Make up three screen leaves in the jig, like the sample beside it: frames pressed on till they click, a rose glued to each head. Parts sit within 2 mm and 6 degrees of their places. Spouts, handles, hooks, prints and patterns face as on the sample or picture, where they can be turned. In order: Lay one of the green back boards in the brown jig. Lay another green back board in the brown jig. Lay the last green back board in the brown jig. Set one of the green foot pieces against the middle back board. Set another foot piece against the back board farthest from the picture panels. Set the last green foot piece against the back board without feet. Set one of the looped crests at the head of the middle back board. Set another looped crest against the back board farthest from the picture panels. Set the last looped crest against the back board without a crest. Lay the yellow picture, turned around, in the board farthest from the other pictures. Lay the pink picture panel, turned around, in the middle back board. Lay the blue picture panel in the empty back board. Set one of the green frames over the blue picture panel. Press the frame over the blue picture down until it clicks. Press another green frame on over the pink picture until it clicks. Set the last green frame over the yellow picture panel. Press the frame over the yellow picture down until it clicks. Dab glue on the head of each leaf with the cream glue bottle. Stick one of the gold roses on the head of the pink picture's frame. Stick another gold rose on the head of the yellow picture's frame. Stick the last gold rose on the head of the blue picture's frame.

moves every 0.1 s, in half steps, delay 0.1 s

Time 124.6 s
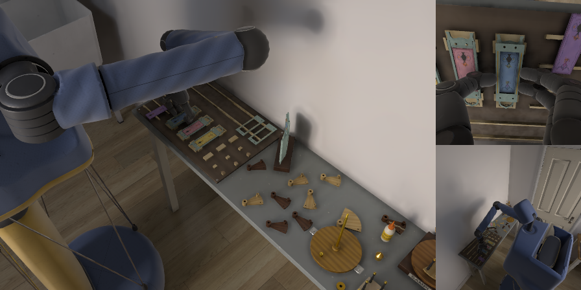C549 R443806552500600500435500576038t500468659i515529660m485529660e509672480

R498510500
R498512500
R498512500
R498510500
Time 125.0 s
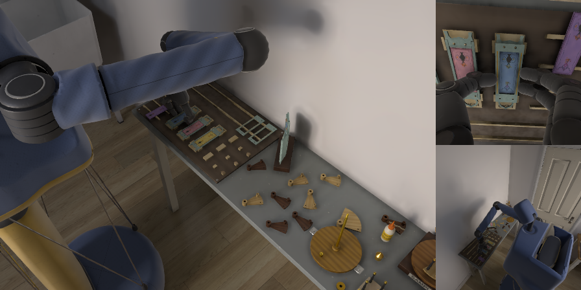C549 R443806552500600500435500576038t500468658i515528659m485528659e509673480

R498504500
R498498500t500503500i500498501m500498500
Rt500501500i500499500m500499500
Rt500499500i500501500m500501500
Rt500497499i500502499m500502499
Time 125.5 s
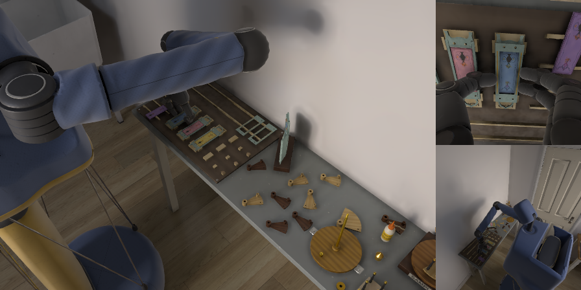C549 R444806552500600500435500576038t500468659i515528659m485528660e509673480

Rt500496500i500504500m500504500
R498498500t500496500
hold
Rt500499500i500502500m500502500
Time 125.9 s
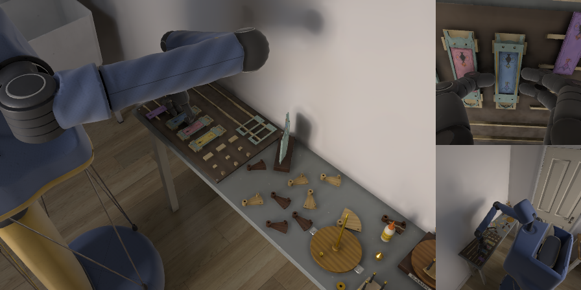C549 R444806552500600500435500576045t500465658i515531659m485531659e509673480

Rm500502500
Ri500502501
Rm500501501
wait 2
R496490500t500501501i500499500m500499500e500488502
R496484500t500503500i500498499m500498499e500486502
R496486502t500507500i500492500m500492500
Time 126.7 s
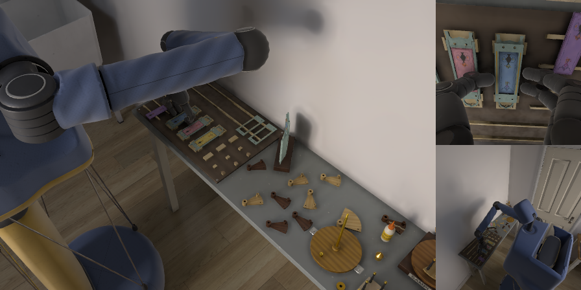C549 R443806552500600500435500576047t500464658i515534660m485534660e509672480

Rt500511500i500488500m500488500
Rt500511500i500489500m500489500
R498498500t500502500i500500499m500500499
Rt500499500i500498500m500497500
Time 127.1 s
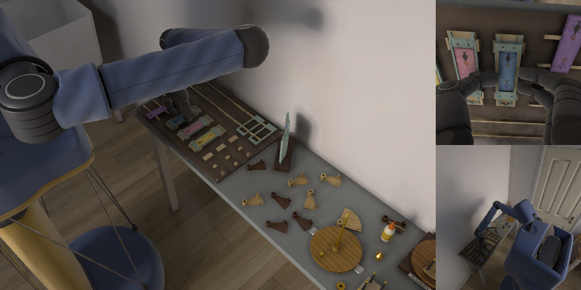C549 R443804552500600500435500576031t500472659i515525660m485525660e509671481

Rt500500501i500498500
Rt500503500
Rt500501500i500500501m500500501
Rt500502499i500499500m500498500
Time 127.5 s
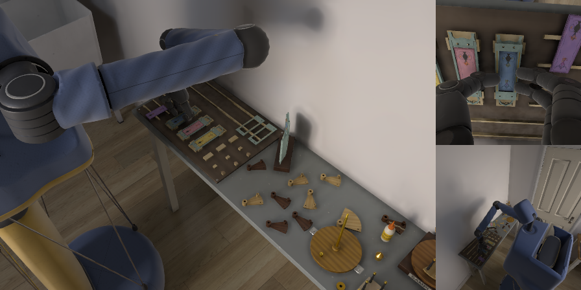C549 R443804552500600500435500576025t500475659i515522660m485521660e509671481

Rt500502500m500499500
Rt500501499m500498499
R498500500t500503499i500497499m500497499
R498506500t500501500i500499500m500499500
R498512500t500502499i500498499m500498499
R498516500t500500501i500501501m500501501
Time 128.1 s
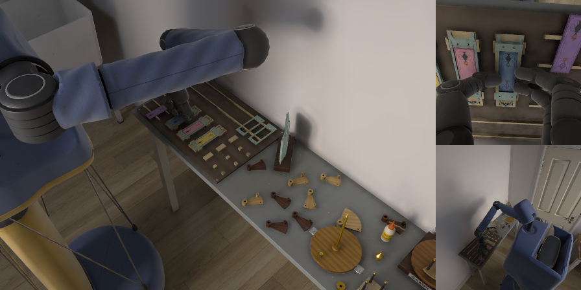C549 R443805552500600500435500576019t500478658i515520660m485519660e509671481

R498518500i500501501
R498524500m500502501
R498530500m500503502
hold
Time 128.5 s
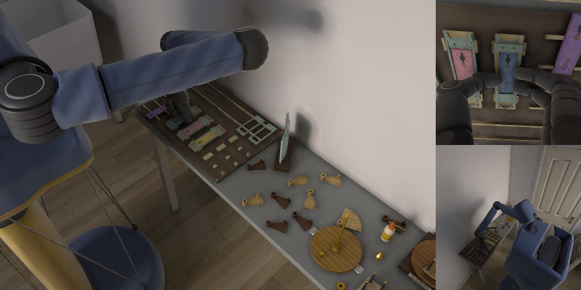C549 R443806552500600500435500576018t500478657i515519658m485518658e509673481

Rt500494503i500508504m500509503
R498516500t500493503i500509504m500511503
R498504500t500492504i500511505m500512504
R498492500t500482506i500520505m500521504
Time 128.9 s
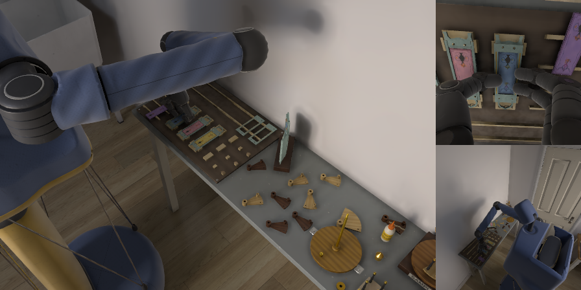C549 R443806552500600500435500576020t500478656i515520657m485520657e509673480

R498484498t500481505i500521504m500520503
R496486500t500484503i500518502m500514501
R496490500t500495500i500501499m500500499
Rt500505498i500494498m500494499
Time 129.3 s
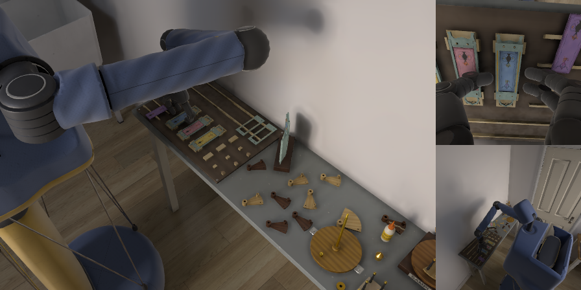C549 R443804552500600500435500576059t500459662i515540662m485541661e509672480

Rt500507497m500493499
R500496500t500506498i500495499
R504486500
R512476497e507476489
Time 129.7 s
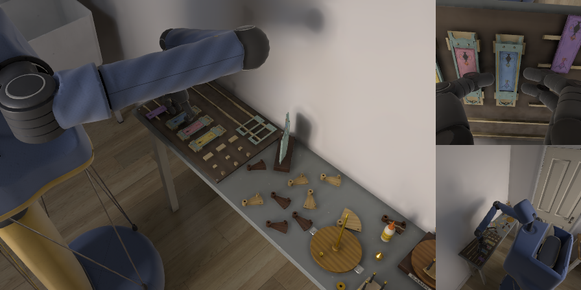C549 R443804552500600500435500576049t500464659i515535660m485535660e509671480

R533474492m500499500e515474472
R556476488e521480456
R578482485e524478447
R591486481
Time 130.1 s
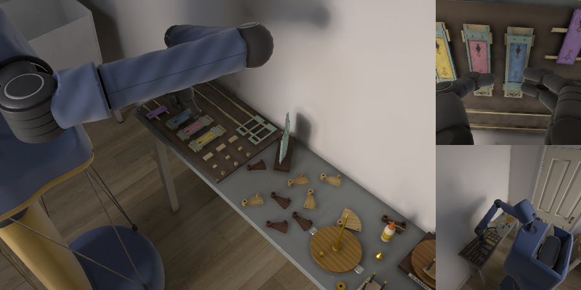C549 R451799550500600500435500576047t500465659i515534660m485534660e512666475

R595490481
R597492481
R597496479
R597496479e516490450
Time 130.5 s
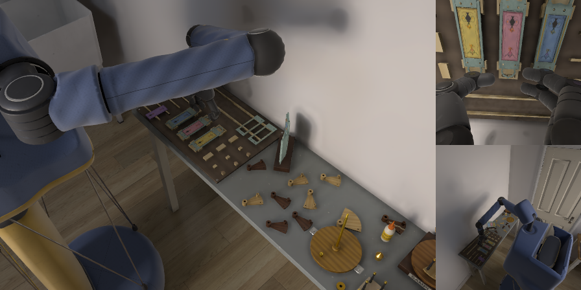C549 R472797546500600500435500576047t500465659i515534660m485534660e517662461

R597500479e514488453
R597502481500502498500
R595508481
R593504481
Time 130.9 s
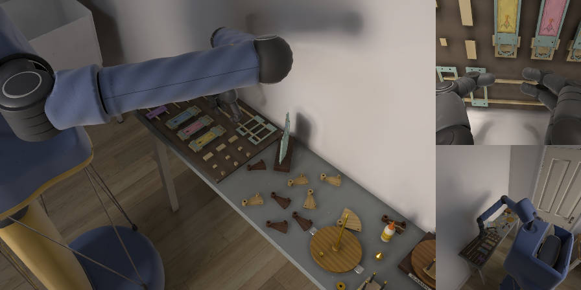C549 R493798542500600500436500577047t500465659i515534660m485534660e520660450

R581510483
R564514485
R539518493
R519516496
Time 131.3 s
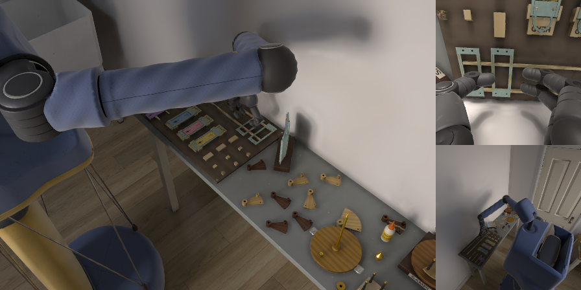C549 R512800538500600500436500577047t500465659i515534660m485534660e522661444

R504510500
hold
hold
R496496500498500500500
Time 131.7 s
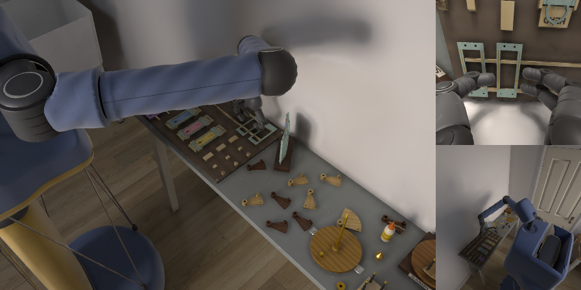C549 R515803538500600500436500577047t500465659i515534660m485534660e522663443

hold
hold
R498506500
R498512500
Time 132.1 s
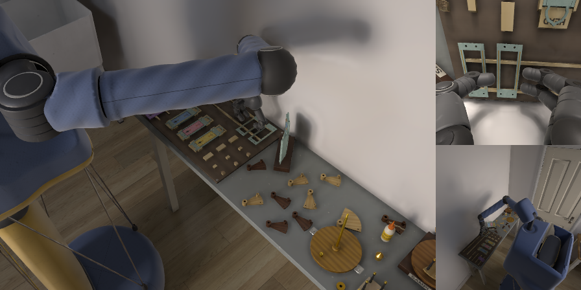C549 R514803538500600499436500577047t500465659i515534660m485534660e522663444

R498514502
R498510502
R496506500
R496502500
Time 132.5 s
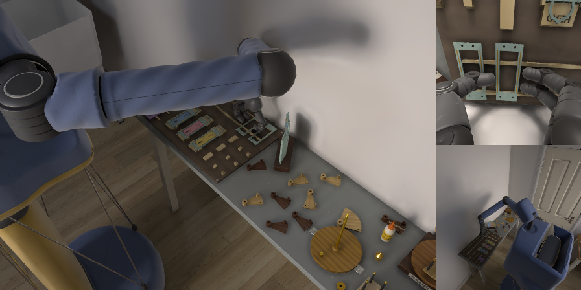C549 R515806538500600499436500577047t500465659i515534660m485534660e522665445

hold
Rt500503500i500496500m500496500
Rt500504500i500495500m500495500
Ri500495500m500495500
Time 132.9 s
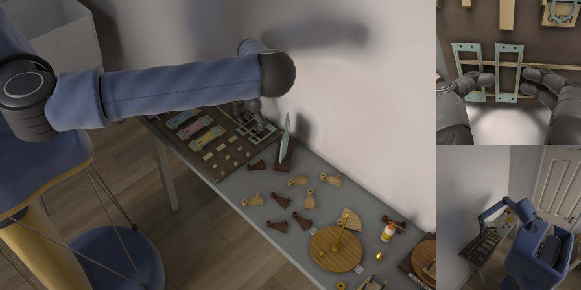C549 R514807538500600499436500577046t500465659i515533660m485533660e522665445

Rt500506500i500495500m500495500
Ri500495500m500495500
Rt500501499i500499500m500499500
Rt500503498i500498499m500498499
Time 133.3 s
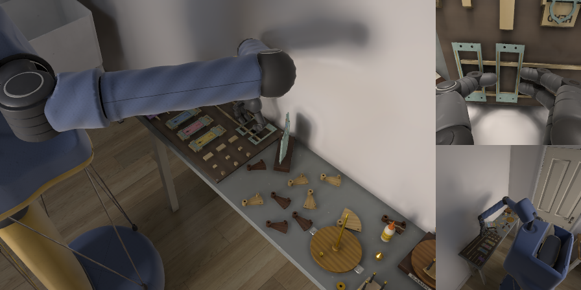C549 R514807538500600500436500577038t500469660i515529660m485529660e522665445

Rt500504497i500497498m500498498
R498496500
R496486500t500505498i500496499m500496499
R490476501
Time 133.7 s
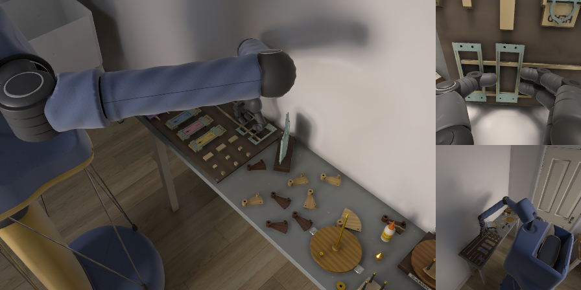C549 R514806538500600499436500577038t500469659i515529660m485529660e522665445

R470470500
R448470500
R426474499e499492508
R409482499500500500500e497494512
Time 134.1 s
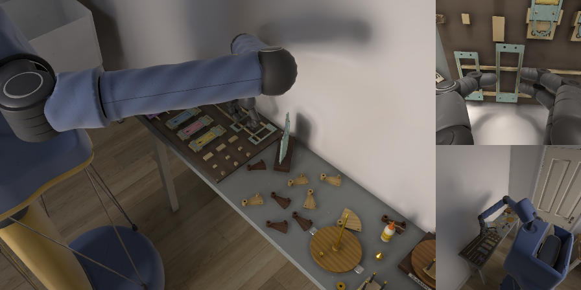C549 R507801537500600500436500577038t500469659i515529660m485529660e522663444

R399488500e496504520
R399490500e495504522
R396498498
R399496500
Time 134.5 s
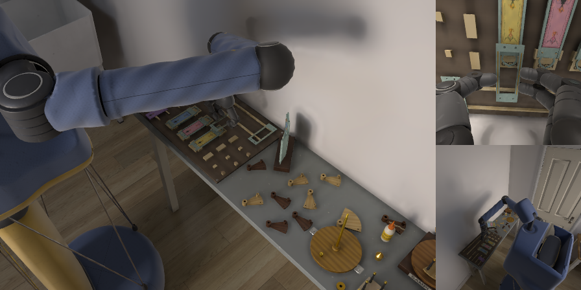C549 R486799537501600500436500577038t500469659i515529660m485529660e521662448

R399500500
R402508498e490520537
R413510500e487520539
R432514500e491522529
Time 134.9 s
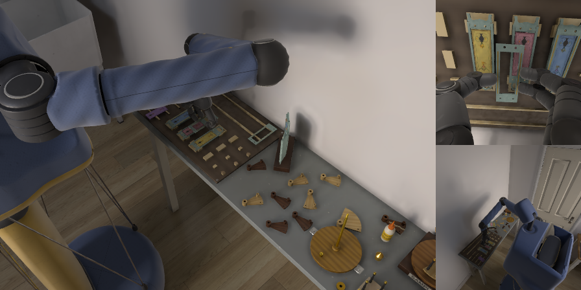C549 R467799537500600500436500577038t500469659i515529660m485529660e519665456

R454520499e494524517
R478520499e497522506
Re500514498
R496502500
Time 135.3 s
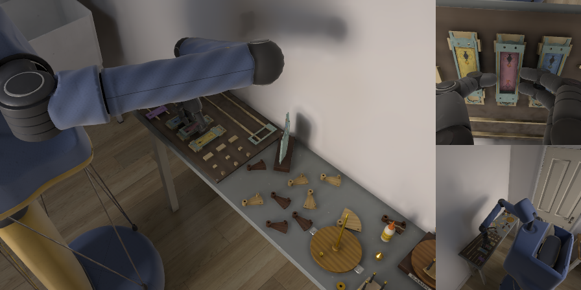C549 R457804536500600499436501577038t500469659i515529660m485529660e517670462

R498498502
hold
hold
hold
R498500500
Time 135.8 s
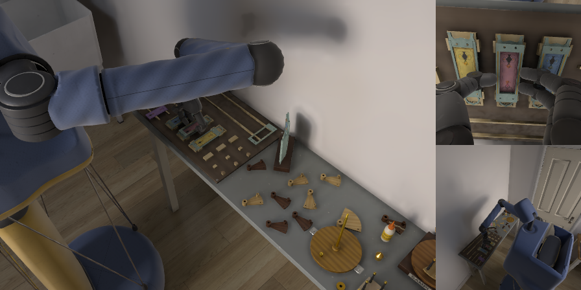C549 R457804537500600499436500577038t500469659i515529660m485529660e517670462

R498504500
R498504500
R498504502
R498506502
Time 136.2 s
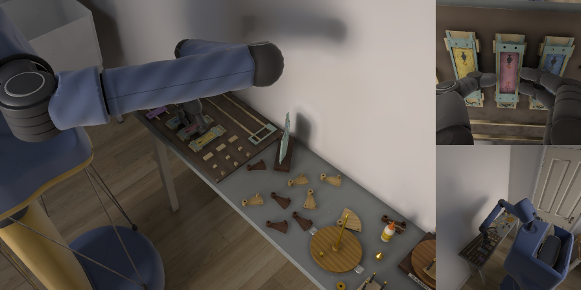C549 R457805537500600499436500577038t500469659i515529660m485529660e517671462

R496508500
R496510500
R498512500
R498512500
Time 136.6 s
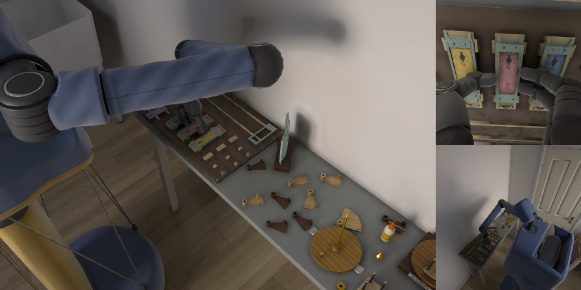C549 R457806537500600500436500577038t500468658i515528660m485528660e517672462

R498510498
R498504498
R498498500t500503500i500498500m500498500
R498496500t500501500i500499500m500499500
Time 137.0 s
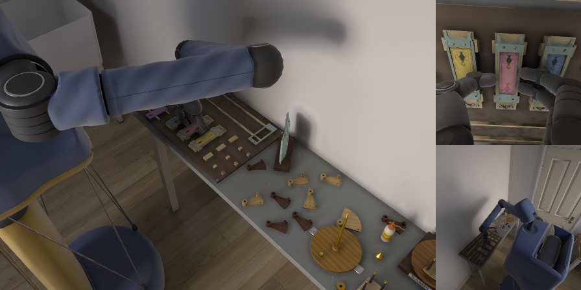C549 R457806537500600500436500577038t500469659i515528660m485528660e517672462

Rt500499500i500501500m500501500
Rt500497500i500502500m500502500
R496498500t500495500i500504500m500504500
hold
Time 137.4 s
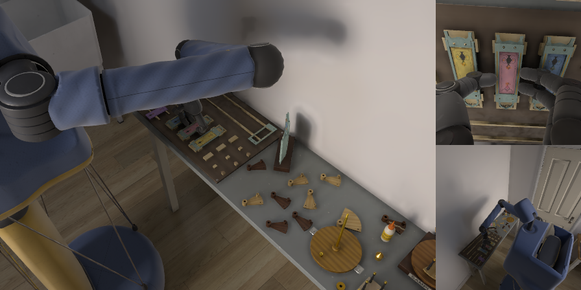C549 R457806537500600500436500577039t500468659i515529660m485529660e517672462

Rt500495500
hold
Rt500495501
Ri500501500m500501500
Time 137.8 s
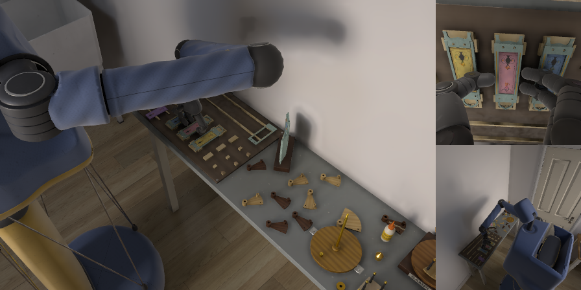C549 R457806537500600499436500577046t500464658i515532660m485532660e517672462

Rt500501500i500502500
Rm500502500
hold
hold
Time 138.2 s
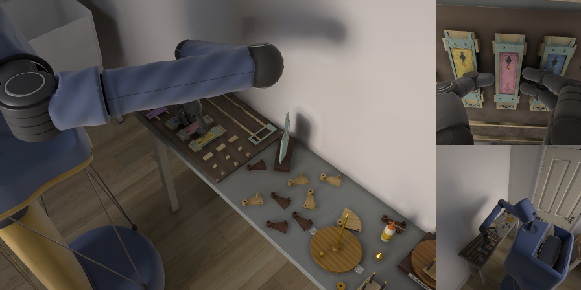C549 R457806537500600499436500577048t500464659i515534660m485533660e517672462

R502484500e505484493
R508472499t500500501
R531468496t500501500m500499500
R554470490
